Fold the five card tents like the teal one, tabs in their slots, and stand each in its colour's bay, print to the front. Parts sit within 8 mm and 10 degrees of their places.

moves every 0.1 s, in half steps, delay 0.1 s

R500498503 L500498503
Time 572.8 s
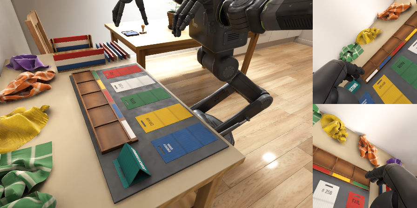C535 R476539446500600500404500472096t515488623i521606624m504606625r487607622l472604602e474492528 L528531390500600500596500528096t515512623i521394624m504394625r487393622l472396602e616510359

R499506502 L499504502
R497524500e487534494 L496522502e511504512
R497544500500500497500e478560490 L496540502500500497500e515514520
R498556503e472576488 L496552502e517530524
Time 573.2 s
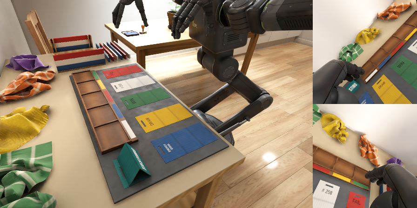C535 R476545445501600500404501472096t515488623i521606624m504606625r487607622l472604602e472498527 L528537390501600500596499528096t515512623i521394624m504394625r487393622l472396602e617511361

R498546503500500500500e475566487 L497546500500500500500e516540523
R500532503e480554486 L500534503e516542523
R506510502e491528489 L507512505501500503500e516524519
R508498503499500502500e498508492 L507498505
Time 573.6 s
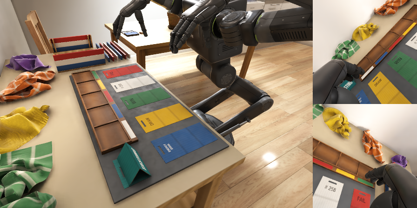C535 R476551446501600500404501472096t515488623i521606624m504606625r487607622l472604602e468509525 L528543390500600500596500527096t515512623i521394624m504394625r487393622l472396602e620518365

L505492503499500502500
R502500504
hold
hold
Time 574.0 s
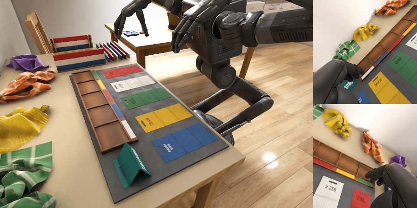C535 R476550446500600500404500472096t515488623i521606624m504606625r487607622l472604602e468508525 L528543390500600500596500527096t515512623i521394624m504394625r487393622l472396602e620517365

Lt500489501i501490495m500512500r500508501l500508504
Lt499480502i502492497m500519501r500519503l498512506
Lt499466502i503492496m499518501r498519503l496517507
Lt500460498i502493496m499518498r497519501l497517505
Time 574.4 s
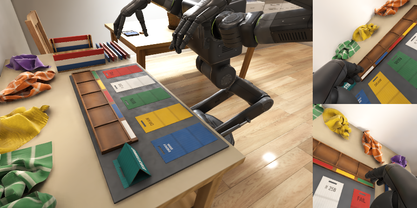C535 R476550446500600500404500472096t515488623i521606624m504606625r487607622l472604602e468508525 L528543390500600500596500527080t514493625i523387621m504410626r487409624l470407608e620517365

Lt503457492i502493496m500518497r498519499l498517504
Lt506458484i501489493m501518496r500519498l500517502
Lt508462478i501488492m501517495r502518497l502516501
Lt508468474i501488492m501516494r502517495l504516499
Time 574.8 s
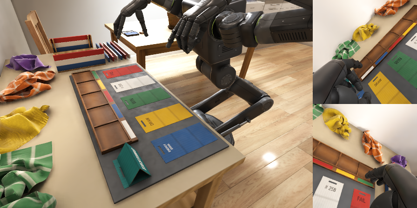C535 R476551446500600500404500472096t515488623i521606624m504606625r487607622l472604602e468508525 L528543390500600500596500527017t521436608i525374613m504434621r486434622l469431612e620517365

Lt507475475i501487490m501515492r502517494l505515498
Li501489490m501515491r502516493l506515497
Li501492492m500514490r502515492l506514496
Li501492491m500513489r502514491l506514494
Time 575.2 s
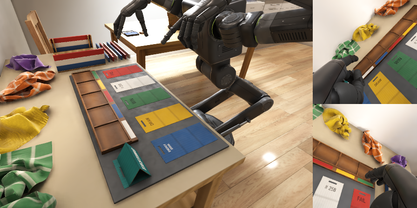C535 R476551446500600500404500472096t515488623i521606624m504606625r487607622l472604602e468508525 L528543390500600500596500527000t527417588i526361602m506453610r489454613l476449608e620517365

Lt503500500m500511489r502513490l505513493
Lt505500500m499510488r502512489l504513493
Lm501509488r502511488l506512492
L502496504t505500498m500508487r502510487l508509492
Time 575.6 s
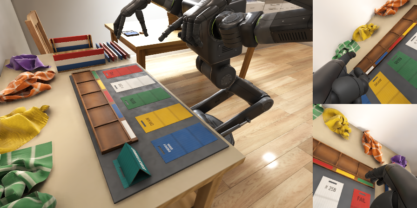C535 R476551446500600500404500472096t515488623i521606624m504606625r487607622l472604602e468508525 L528543390500600500596500527000t531417587i527357597m505464597r491468601l477466600e620517365

L501494506t505500498m501507487r501509487l507502495
Lt498501501m500505488r501507488l505502495
Lt494500501m500502490r500504490l504502495
Lm500500493r500501493l504502495
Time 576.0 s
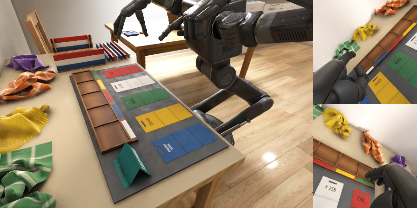C535 R476551446500600500404500472096t515488623i521606624m504606625r487607622l472604602e468508525 L528543390500600500596500528000t530417587i527357597m505471580r492477585l482470593e620517365

Lt495500500m500498494r500500494l504501495
Lt497500500m500498495r500499494l504501495 E491500
Lm500497495r500499494l504501495 E469500
Lm500497495r499499495l504501495 E442499
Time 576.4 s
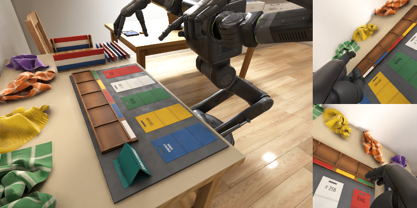C535 R476551446500600500404500472096t515488623i521606624m504606625r487607622l472604602e468508525 L528543390500600500596500527000t526417587i527357597m505468573r492476578l483471588e620517365

Lm500497496r499498495l503501495 E425499
Lm500497496r499498495l503501495 E430499
Lm500497496r499498495l503501495
L501498503m500497496r500498495l502500495
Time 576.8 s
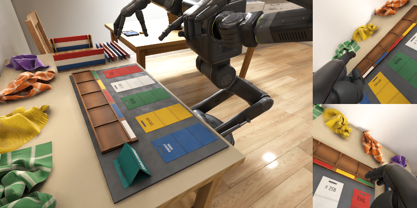C535 R476551446500600500404500472096t515488623i521606624m504606625r487607622l472604602e468508525 L528543390500600500596500527000t526417587i527357597m505465569r492473572l483473584e620517365

Lm500496496r500497496l502500495
Lm500496497r500497496l502500495
Lr499497496l502500495
Lr499497496l501500495
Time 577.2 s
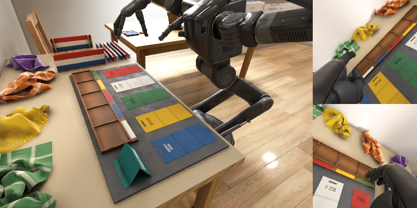C535 R476551446500600500404500472096t515488623i521606624m504606625r487607622l472604602e468508525 L528543390500600500596500527000t526417587i527357597m505460564r492470566l483473578e620517365

Lr499497496l501500495
Lr499497497l501499495 B498499500
Lr499496497l501499496 B491494498
R503498503 Lr499496497l501499496 B479485494
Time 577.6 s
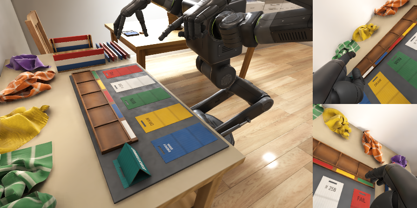C535 R477551447501600500404501473096t515488623i521606624m504606625r487607622l472604602e469508527 L529543391500600501596499527000t526417587i527357597m505460564r490465561l483472571e621517366

Ll501499496 B466477491
Ll501499496 B456470488
R506494508499500502500 Lr500499499l500498496 B450466487
Ll500498496 B448465487
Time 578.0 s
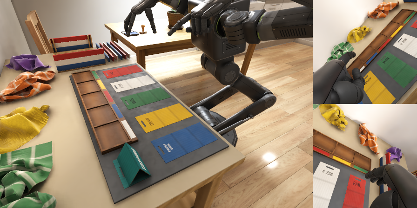C535 R489550466500600500403500475096t515488623i521606624m504606625r487607622l472604602e483508545 L539542408500600500597500524000t526417587i527357597m505460564r490463559l482471567e630517380

Ll500498496 B449466487
Ll500498496 B455470488
Ll500498496 B465476490
Ll500498496 B476484494
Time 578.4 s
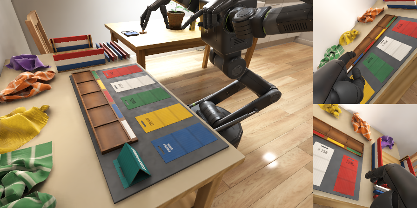C535 R503550486500600500402500479096t515488623i521606624m504606625r487607622l472604602e500508565 L551542427500600500598500521000t526417587i527357597m505460564r490462558l481469562e641517395

Ll500498496 B489493497
Ll500498496
Ll500497497
Ll500497497
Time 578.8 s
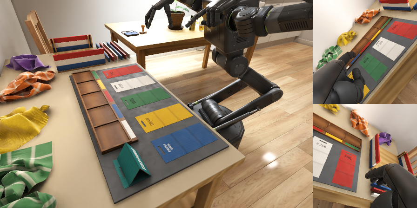C535 R504551487500600500402500479096t515488623i521606624m504606625r487607622l472604602e502508568 L552543428500600500598500521000t526417587i527357597m505460564r490462558l480466558e642517397

Ll499497497
Ll499497497
hold
hold
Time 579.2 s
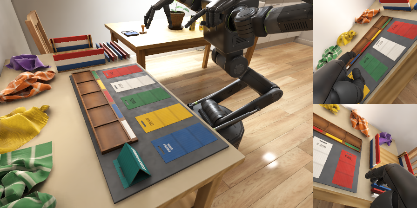C535 R505550488500600500402500479096t515488623i521606624m504606625r487607622l472604602e502508568 L552543429500600500598500521000t526417587i527357597m505460564r490462558l479462554e642517397

hold
hold
hold
hold
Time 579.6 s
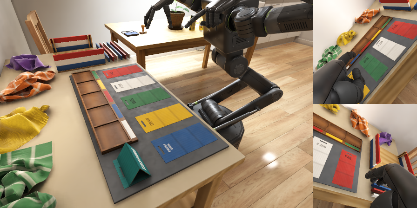C535 R504551488500600500402500479096t515488623i521606624m504606625r487607622l472604602e502508568 L552543429500600500598500521000t526417587i527357597m505460564r490462558l479462554e642517397

R502500502
R506502499497500495500
R513508497494502491500e500502500
R520514494489504483500e499502506
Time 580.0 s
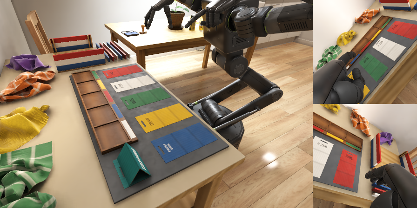C535 R506552487504600498402503480096t515488623i521606624m504606625r487607622l472604602e502508568 L552543429500600500598500521000t526417587i527357597m505460564r490462558l479462554e642517397

R526520491486504479500e498502508
R533522489483506472500e496506509
R542524484481510465500e496506511
R550526484478514459500e495510513
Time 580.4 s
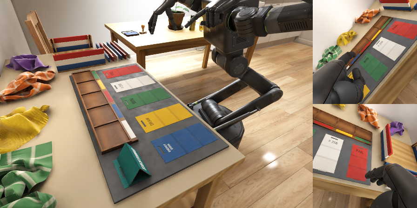C535 R514557484523596486404521484096t515488623i521606624m504606625r487607622l472604602e501509570 L552543429500600500598500521000t526417587i527357597m505460564r490462558l479462554e642517397

R557522481475518452500e495512515
R565518481473522443500e496510520
R570512478473528435500e496512520
R574506477474534429500e496512520
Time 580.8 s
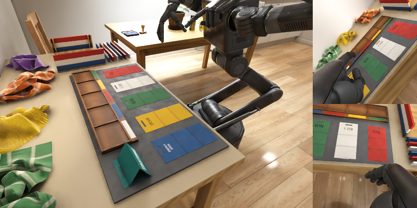C535 R527560478553577464416554492096t515488623i521606624m504606625r487607622l472604602e500511573 L552543429500600500598500521000t526417587i527357597m505460564r490462558l479462554e642517397

R573494474475540423500e496514520
R571482472477546415500e495516522
R563470470478550410500e495520523
R556460469481554404500e494526521
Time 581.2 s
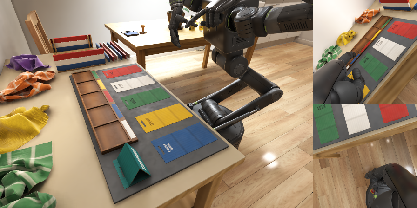C535 R541554471569533435458591501096t515488623i521606624m504606625r487607622l472604602e500514578 L552543429500600500598500521000t526417587i527357597m505460564r490462558l479462554e642517397

R542452466486558399500e494524517
R528446463490560394500e492528517
R512444464492560392500e495524513
R497448467497560389500
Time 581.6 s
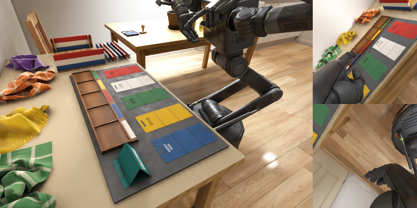C535 R545543463543486411527596498096t515488623i521606624m504606625r487607622l472604602e498519581 L552543429500600500598500521000t526417587i527357597m505460564r490462558l479462554e642517397

R484452468499558387500
R471462471500558384500
R462472478500554385500
R452482484502552384500
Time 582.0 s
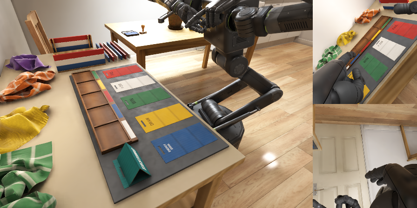C535 R538536457496473404578559480096t515488623i521606624m504606625r487607622l472604602e497524582 L552543429500600500598500521000t526417587i527357597m505460564r490462558l479462554e642517397

R447496489502550384500e493538494
R442510496501550388500e493536494
R440522504499550387500e496534491
R438534512498550391500e495534493
